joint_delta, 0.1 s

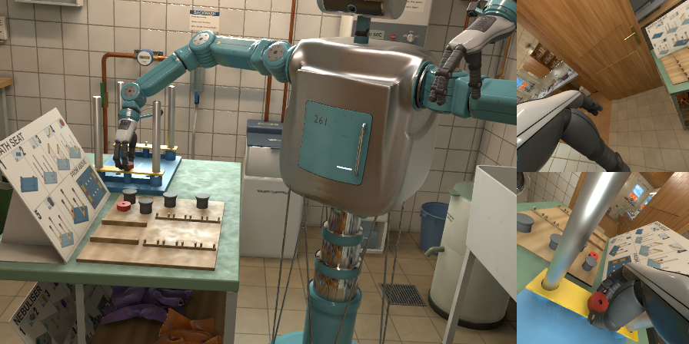R joints 41 94 -76 71 158 -45 -89, 330 -604 83, -2 6 -100, 89 46 1, 34, tips 14 22 124, 22 72 126, 4 71 125. L joints 89 77 -28 118 99 -106 27, 354 360 474, 1 0 -100, -97 26 -1, 96, tips 15 12 123, 21 -106 124, 4 -106 125. Torso joints 356. Base. Camera 1266 641 610, -75 -58 -33, -63 77 8

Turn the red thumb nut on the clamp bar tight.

R520457528427432360312503t499499500i500501500m500501500 B500500500
